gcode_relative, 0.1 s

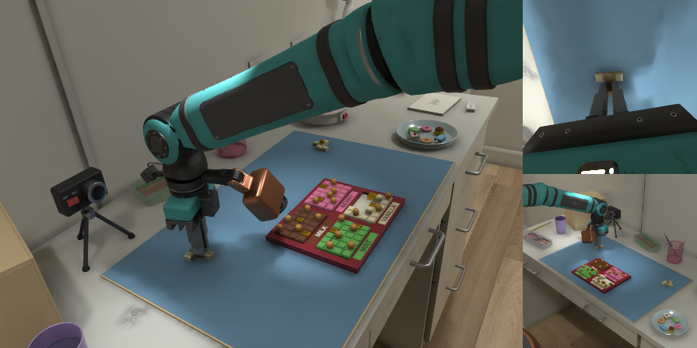R 775 54 32, 0 0 -100, 41 -91 0, 10. Camera 261 430 527, 59 -64 -50, -77 -64 -9

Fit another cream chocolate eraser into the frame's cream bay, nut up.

G91 G1 X-0.8 Y0.2 Z7.2 A0.0 B0.0 C0.0 S0.0
